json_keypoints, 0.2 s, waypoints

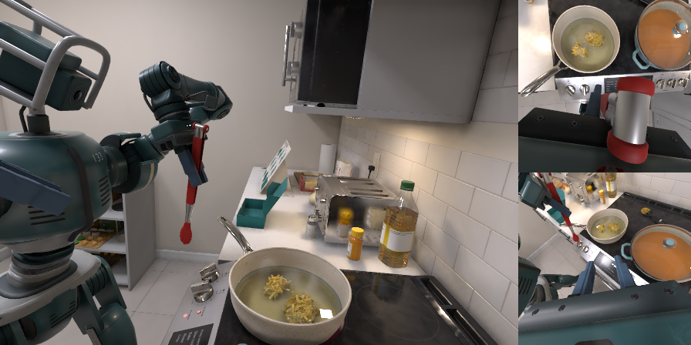R 401 -213 369, 30 73 -61, 93 -37 1, 36. L 392 71 318, 43 1 -90, 4 -100 1, 13. Base. Camera 691 -378 470, -34 91 -24, 93 36 6
{"right": {"points": [365.5, -301.1, 442.7, 375.7, -203.0, 368.8, 427.3, -223.7, 369.3]}, "left": {"points": [340.8, 70.3, 426.4, 392.9, 54.9, 318.1, 391.7, 88.1, 317.9]}, "base": [0.0, 0.0, 0.000]}

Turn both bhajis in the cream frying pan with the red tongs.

{"right": {"points": [365.0, -300.3, 442.7, 375.2, -202.2, 368.9, 426.8, -222.9, 369.4]}, "left": {"points": [341.3, 70.8, 426.3, 393.2, 57.7, 318.0, 392.2, 86.2, 317.8]}, "base": [0.1, -0.3, 0.000]}
